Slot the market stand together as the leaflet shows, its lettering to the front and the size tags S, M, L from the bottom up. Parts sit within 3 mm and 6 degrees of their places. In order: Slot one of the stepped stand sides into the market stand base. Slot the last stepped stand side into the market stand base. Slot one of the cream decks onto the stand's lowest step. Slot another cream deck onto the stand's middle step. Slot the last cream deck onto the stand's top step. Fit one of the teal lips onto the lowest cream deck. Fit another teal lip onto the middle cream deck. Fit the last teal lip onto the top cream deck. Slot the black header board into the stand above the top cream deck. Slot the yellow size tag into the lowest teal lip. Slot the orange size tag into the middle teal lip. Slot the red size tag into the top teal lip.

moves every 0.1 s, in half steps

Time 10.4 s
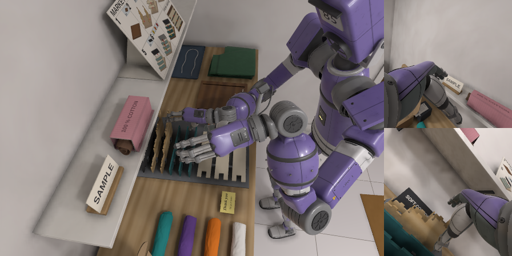C551 R478716430438573527423436496096t515488623i523606624m506606625r490540566e575712475 L498628344425555536559531575096t515512623i521394624m504394625r487393622e572676315

hold
hold
hold
hold
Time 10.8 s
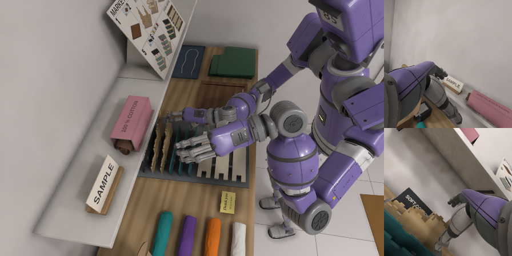C551 R478716430438573527423436496096t515488623i523606624m506606625r490540566e576712475 L498628345425555536559531575096t515512623i521394624m504394625r487393622e572675315

R494500502503502493500t500505501i500492501m500495500
R489498505503504486500t500510501i500486501m500489500
R483496506506508477500t500511501i501486501m500488500
R477498508509510470500t500513500i501489500m500488500
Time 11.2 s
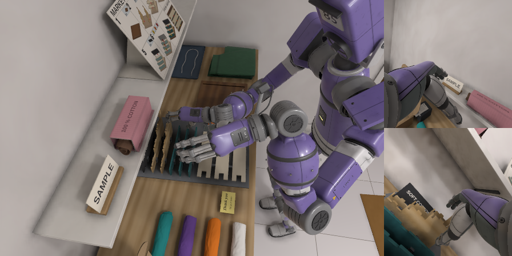C551 R476716431448579532416446497080t515498624i524591626m506595625r490540566e572711472 L498628345425555536559531575096t515512623i521394624m504394625r487393622e572675315

R468500506509510466500t500512500i500489500m500488500
R461502506508512464500t500512500i500489500m500488500e436458468
R452506503508512464500t500513500i500489500m500488500e425444470
R445510500510510467500t500512500i500488500m500488500e432442461
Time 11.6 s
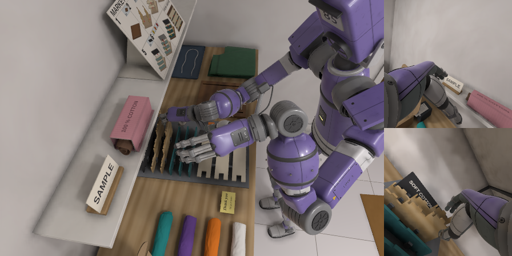C551 R468717433473587541405469502050t515514624i524577626m506580625r490540566e559702465 L498628345425555536559531575096t515512623i521394624m504394625r487393622e572675315

R453512497507508474500t500510500i500495500m500488500
R467510493504504483500t500508500i500494500m500495500
R482506495502502492500t500502500m500495500
Rt500503500
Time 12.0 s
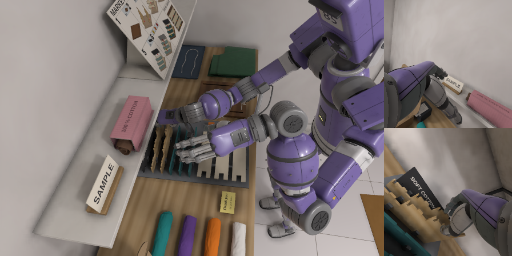C551 R462719432484588544402480504034t515522624i524570626m506571625r490540566e551695457 L498628344425555536559531575096t515512623i521394624m504394625r487393622e572675315

Ri500498499
Rt500508499i499495499m500496499r500500498
Rt500501500i500499500m500499500r501500500
Ri500501500m500501500r500500501
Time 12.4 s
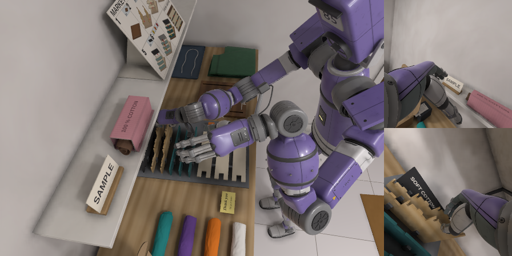C551 R462719432483588544402480504026t515526624i523567625m506568625r490540565e551695457 L498628345425555536559531575096t515512623i521394624m504394625r487393622e572676315

Rr500500501
Rt500499500
hold
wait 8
R498518501t500505500i500496500m500495500
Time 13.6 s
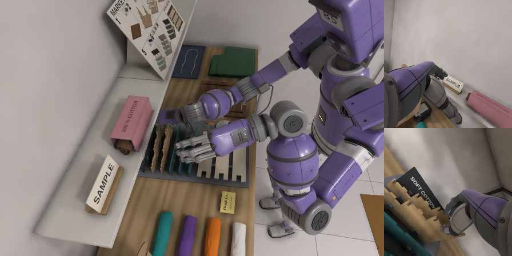C551 R462719432483588544402480504030t515525624i524569625m506569625r490540566e551695458 L498628345425555536559531575096t515512623i521394624m504394625r487393622e572676315

R497536499
R499544498t500505500m500495500
R500540500t500504500i500496500m500495500
R500532500t500504500m500495500
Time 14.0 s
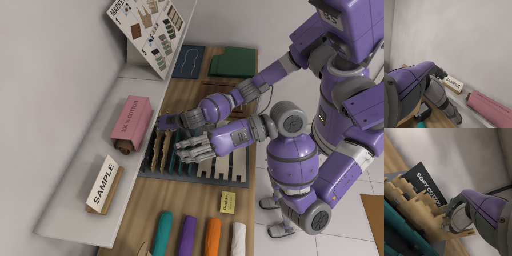C551 R462728432484588544402480504018t515531624i524564625m506563625r490540566e553696457 L498628344425555536559531575096t515512623i521394624m504394625r487393622e572676315

R500522500i500496500m500495500
R500512500t500504500i500496500m500495500
Rt500504500i500496500m500495500
Rt500504500i500496500m500495500
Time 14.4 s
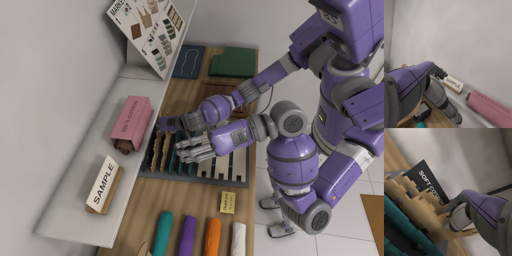C551 R462730432483588544402480504008t515535624i524559625m506556626r490540566e554697457 L498628345425555536559531575096t515512623i521394624m504394625r487393622e572676315

R500500500t500504500i500496500m500495500
Rt500504500i500496500m500497500
Rt500499500i500496500m500500499
Ri500495500
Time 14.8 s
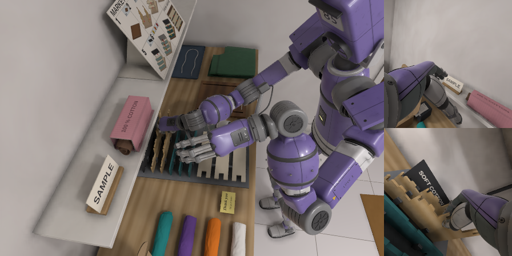C551 R462730432483588544402480504005t515536625i524555626m506555626r490540566e554697457 L498628345425555536559531575096t515512623i521394624m504394625r487393622e572676315

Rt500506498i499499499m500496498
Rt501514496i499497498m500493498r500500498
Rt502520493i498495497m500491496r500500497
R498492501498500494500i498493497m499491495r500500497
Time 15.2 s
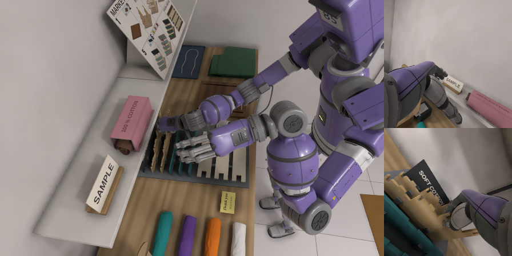C551 R462730432484588544402480504001t515538624i523555625m507554626r490540564e554697457 L498628345425555536559531575096t515512623i521394624m504394625r487393622e572676315

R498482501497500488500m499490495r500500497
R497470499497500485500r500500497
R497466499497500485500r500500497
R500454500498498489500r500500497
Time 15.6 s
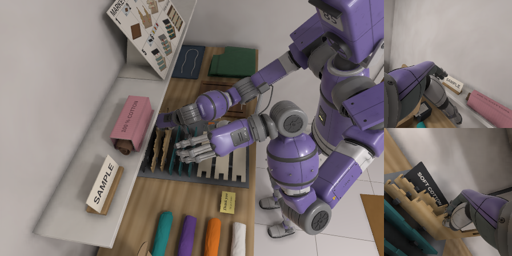C551 R462724432493590542401491504001t516538624i523555625m507554625r490540560e550693455 L498628344425555536559531575096t515512623i521394624m504394625r487393622e572675315

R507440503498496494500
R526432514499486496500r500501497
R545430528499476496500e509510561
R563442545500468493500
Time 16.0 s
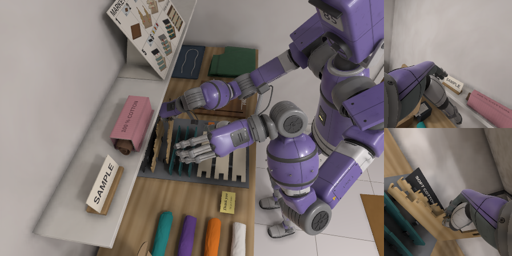C551 R468710436490591541401493491001t516538624i523555625m507553625r490541557e550693462 L498628344425555536559531575096t515512623i521394624m504394625r487393622e572676315

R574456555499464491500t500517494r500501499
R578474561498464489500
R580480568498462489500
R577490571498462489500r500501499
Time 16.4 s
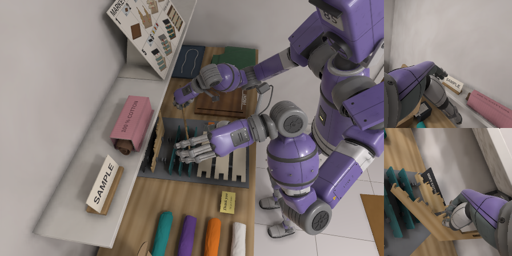C551 R484704449486592536406499465001t516538624i523555625m507553625r490542556e558698481 L498628344425555536559531575096t515512623i521394624m504394625r487393622e572676315

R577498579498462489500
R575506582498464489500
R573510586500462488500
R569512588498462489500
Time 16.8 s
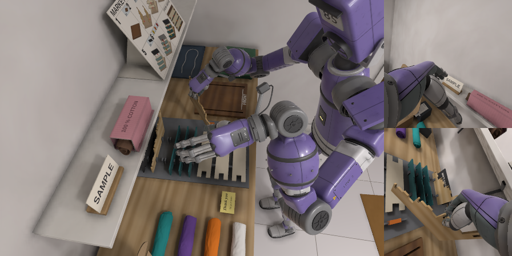C551 R499706465483593531420505441001t516538624i523555625m507553625r490543555e573699501 L498628345425555536559531575096t515512623i521394624m504394625r487393622e572676315

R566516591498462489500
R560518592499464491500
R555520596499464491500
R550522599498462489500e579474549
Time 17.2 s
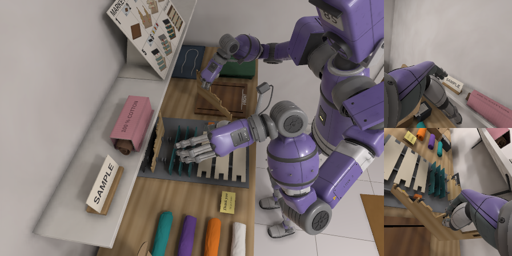C551 R512710485481595525439508421001t516538624i523555625m507553625r490543555e593693519 L498628345425555536559531575096t515512623i521394624m504394625r487393622e572676315

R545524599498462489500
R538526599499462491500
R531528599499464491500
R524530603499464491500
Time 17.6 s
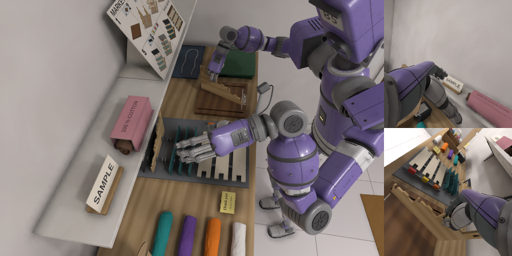C551 R520715505481596518463509408001t516538624i523555625m507553625r490543555e604688524 L498628344425555536559531575096t515512623i521394624m504394625r487393622e572676315

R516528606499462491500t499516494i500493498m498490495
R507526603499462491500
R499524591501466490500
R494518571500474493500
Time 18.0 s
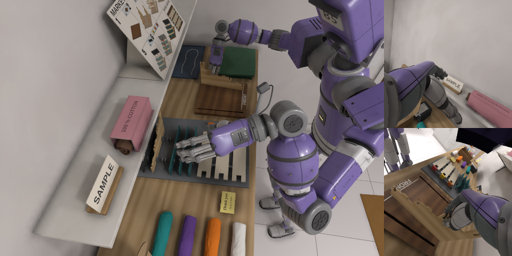C551 R521721525483598512488510401001t515538624i524555625m505553625r490543555e599681528 L498628345425555536559531575096t515512623i521394624m504394625r487393622e572676315

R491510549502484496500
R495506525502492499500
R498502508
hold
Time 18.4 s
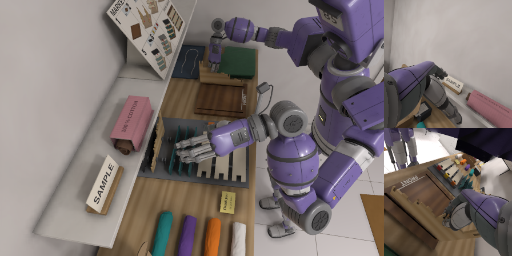C551 R520722530483598511494510401001t515538624i524555625m505553625r490543555e595678529 L498628345425555536559531575096t515512623i521394624m504394625r487393622e572675315

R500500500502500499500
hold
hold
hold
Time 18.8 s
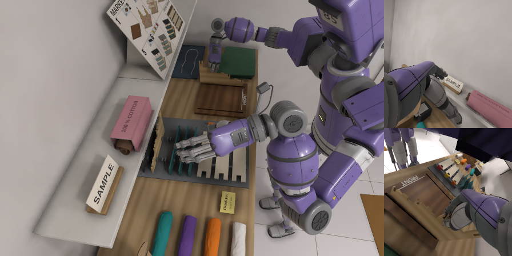C551 R520722530483598511494510401001t515538624i524555625m505553625r490543555e595678529 L498628345425555536559531575096t515512623i521394624m504394625r487393622e572675315

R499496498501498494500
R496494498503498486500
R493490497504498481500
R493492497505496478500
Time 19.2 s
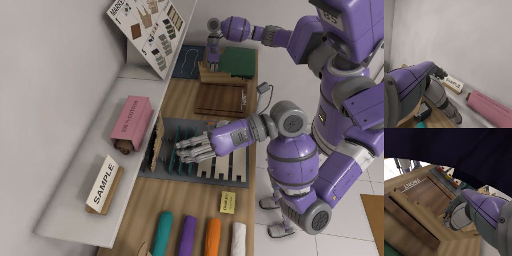C551 R519721530493599513497513401001t515538624i524555625m505553625r490543555e590676529 L498628345425555536559531575096t515512623i521394624m504394625r487393622e572675315

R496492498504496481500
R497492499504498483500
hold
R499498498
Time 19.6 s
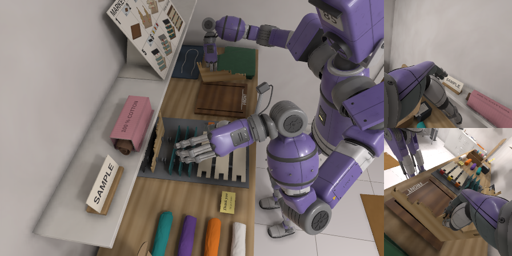C551 R519720530502599515499515401001t515538624i524555626m505553625r490543555e584674527 L498628345425555536559531575096t515512623i521394624m504394625r487393622e572675315

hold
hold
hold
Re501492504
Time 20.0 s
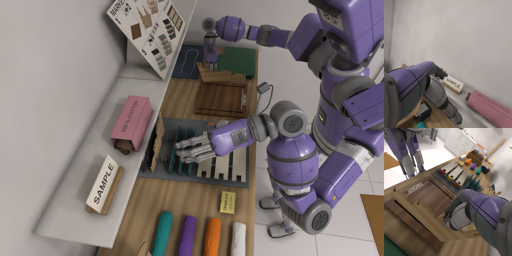C551 R519720529502599515499515401001t515538624i524555626m505553625r490543555e584674527 L498628345425555536559531575096t515512623i521394624m504394625r487393622e572675315

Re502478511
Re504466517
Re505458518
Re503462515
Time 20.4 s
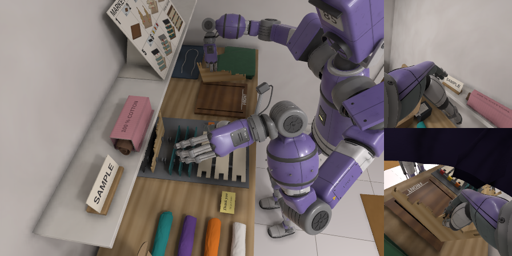C551 R519720529502599515499515401001t515538624i524555626m505553625r490543555e585668530 L498628345425555536559531575096t515512623i521394624m504394625r487393622e572676315

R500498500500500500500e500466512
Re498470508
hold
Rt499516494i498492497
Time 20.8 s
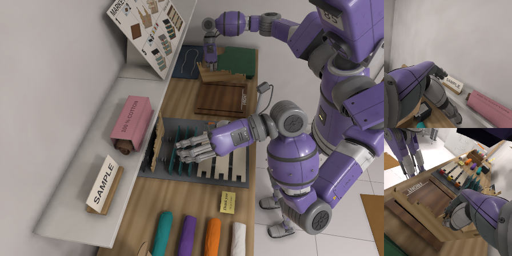C551 R519719529502599515499515401001t515538624i524555626m505553625r490543555e585662532 L498628345425555536559531575096t515512623i521394624m504394625r487393622e572675315

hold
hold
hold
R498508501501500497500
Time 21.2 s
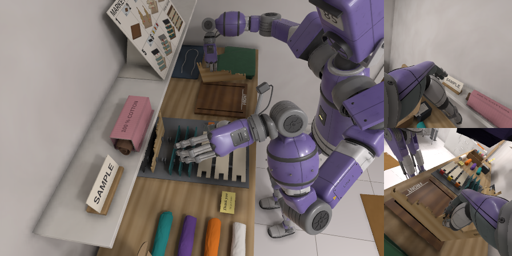C551 R519720529503599515500515401001t515538624i524555625m505553625r490543555e585662532 L498628345425555536559531575096t515512623i521394624m504394625r487393622e572675315

R497514502498500494500
R496516501
R498510497
R497508495
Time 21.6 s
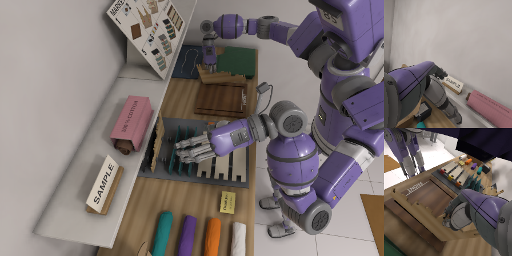C551 R519723529505599514500514401001t515538624i524555625m505553625r490543555e582665530 L498628345425555536559531575096t515512623i521394624m504394625r487393622e572675315

R495504496498500501500
R496502505491502504500
R499502517483504506500
R507506526479504511500
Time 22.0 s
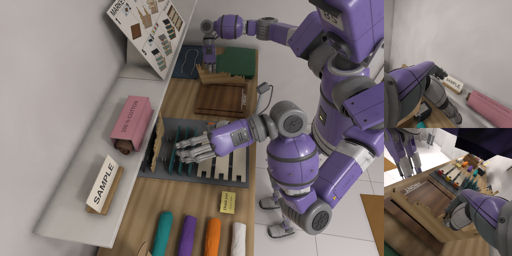C551 R518723531502600506498506400001t515538624i524555625m505553625r490543555e582666529 L498628344425555536559531575096t515512623i521394624m504394625r487393622e572675315

R517510530478504517500
R524512522484502520500
R525512512493502522500
R524510504500500522500e552456528
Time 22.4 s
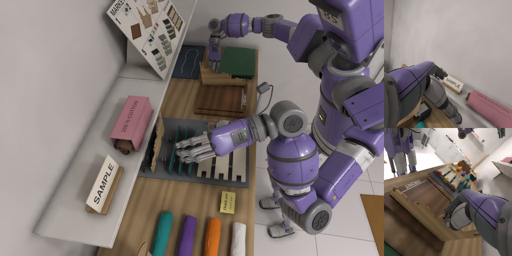C551 R522726534487599496496496400001t515538624i524555625m505553625r490543555e589664532 L498628345425555536559531575096t515512623i521394624m504394625r487393622e572675315

R519510497502500518500e544448524
R512510497503500512500e524458515
R508510497501500509500
R504506499
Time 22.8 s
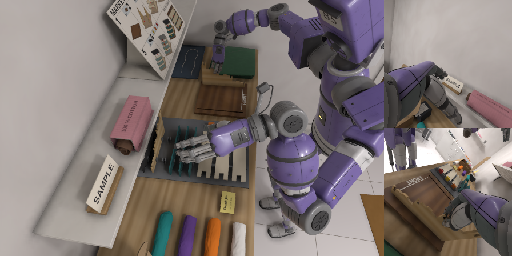C551 R524728534479598498496497400001t515538624i524555625m505553625r490543555e595655536 L498628344425555536559531575096t515512623i521394624m504394625r487393622e572676315

R503508498499500498500
hold
hold
R503504501t500515495
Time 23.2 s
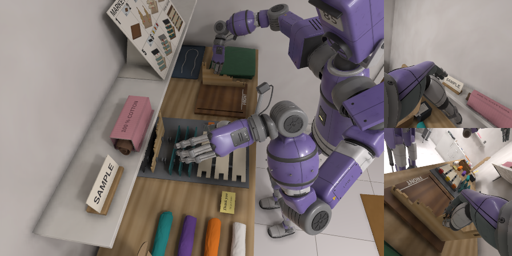C551 R524728534479598498496497400001t515538624i524555625m505553625r490543555e595656536 L498628344425555536559531575096t515512623i521394624m504394625r487393622e572676315

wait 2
Rt500512496i498494497m500493496
Rt500504499i499498499m500498499
R503502501t500499500i500501500m500501500
Rt500499500i501502500m500501500
Rt500499500i501502500m500502500
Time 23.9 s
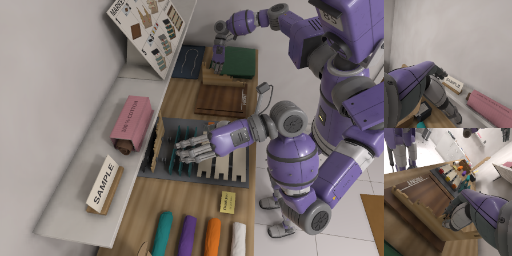C551 R525728534480598498496497400005t514535625i524556625m505554625r490543555e595655536 L498628345425555536559531575096t515512623i521394624m504394625r487393622e572676315

R500498500t500498500i500503500m500503500
R500482500t500495499i500505500m500508500r500499502
R500464500t501490499i500510500m500512500r500499505
R499450498t501491500i500511500m500512500r500497506e482410502
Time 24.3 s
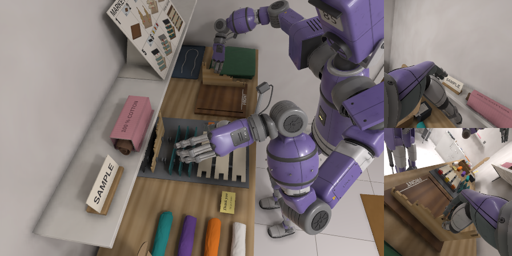C551 R525725534480598498496497400016t515531624i524562625m505561625r490542557e595650537 L498628345425555536559531575096t515512623i521394624m504394625r487393622e572676315

R496446493m501508500r500498506e479410497
R487456484501504502500r500499505e491438497 Le506498498
R479476468499510503500t500499500r500500504e505476497
R466500448499516503500e507506500
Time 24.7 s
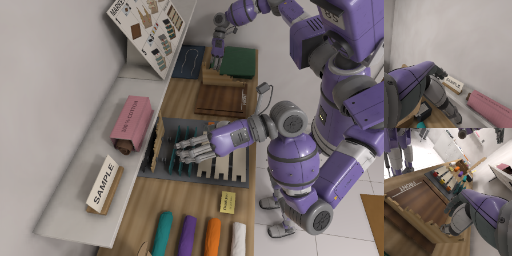C551 R522716530479598499493497400030t515524625i524570625m506569625r490540565e592637536 L498629344425555536559531575096t515512623i521394624m504394625r487393622e573675315

R459520429501520504500e505522504
R458536413502524506500r500500501
R459540407502528506500
R466544403502530506500e507560500
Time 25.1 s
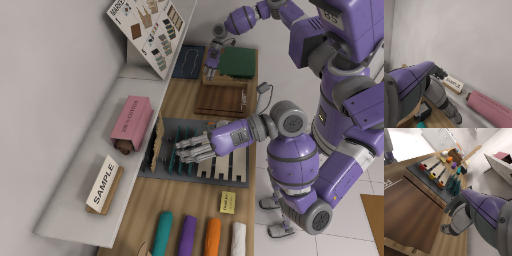C551 R514722514476597504476498403030t515524624i524570625m506569625r490540566e593644537 L498628344425555536559531575096t515512623i521394624m504394625r487393622e572675315

R467540402500532507500
R467532402501532509500
R466524400501534509500
R467516402501534509500
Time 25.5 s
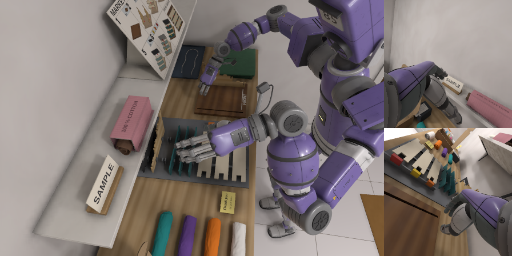C551 R507729494473596511454498411030t515524624i524570625m506569625r490540566e594659535 L498628345425555536559531575096t515512623i521394624m504394625r487393622e572675315

R464510404501536509500
R460502409501536509500
R455494412501538509500
R453486421501540509500
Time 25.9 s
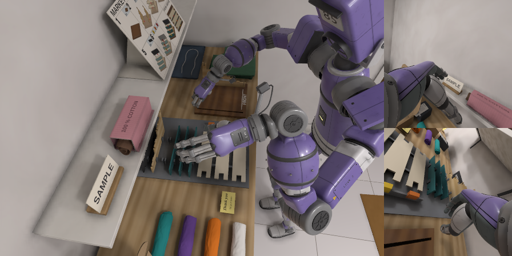C551 R499730474472594519434495425030t515524624i524570625m506569625r490540566e588678527 L498628345425555536559531575096t515512623i521394624m504394625r487393622e572675315

R448484424501540509500
R443480427502540511500
R441478431503538508500
R438476433503538508500
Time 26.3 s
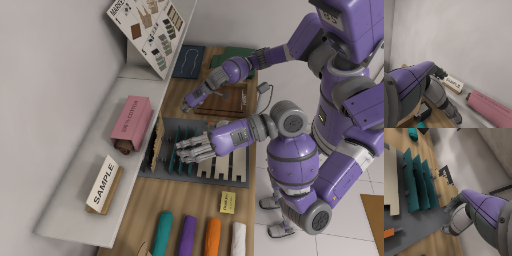C551 R487726459473592527416491447030t515524624i524570625m506569625r490540566e576695508 L498628345425555536559531575096t515512623i521394624m504394625r487393622e572675315

R434476435503538508500
R429474439503538508500
R427474443503538508500
R422476443503538508500
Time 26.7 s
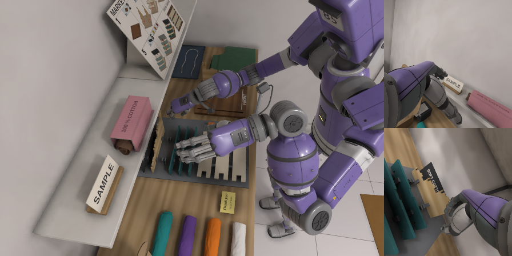C551 R473720446477591535405487472030t515524624i524570625m506569625r490540566e561699485 L498628345425555536559531575096t515512623i521394624m504394625r487393622e572675315

R419478445504538509500
R420486450503534508500
R424494456503532508500e443444406
R443506470503524505500
